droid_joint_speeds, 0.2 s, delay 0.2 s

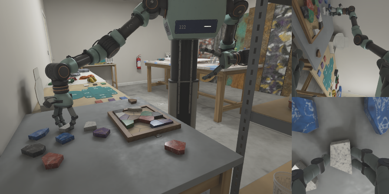R joints 12 48 51 49 -76 85, 399 -643 24, 0 0 -100, -40 -92 0, 35, tips 0 -26 146, 12 25 147, -12 27 147. L joints -41 11 134 89 -83 92, 202 28 252, 0 -99 -15, -4 -15 99, 126, tips 0 75 145, 12 -74 147, -12 -74 147. Torso joints 859. Base. Camera 1082 -313 328, -96 3 -27, 4 100 -3

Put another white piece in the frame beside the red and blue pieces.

[-0.03, 0.03, 0.08, 0.03, -0.04, 0.04, 0.86, 0.000, 0.009, 0.003, 0.000, -0.008, 0.000, 0.000, -0.010, 0.000, 0.00, 0.00, 0.00, 0.00, 0.00, 0.00, 0.00, 0.000, 0.000, 0.000, 0.000, 0.000, 0.000, 0.000, 0.000, 0.000, 0.000, 0.000, 0.000, 0.00]
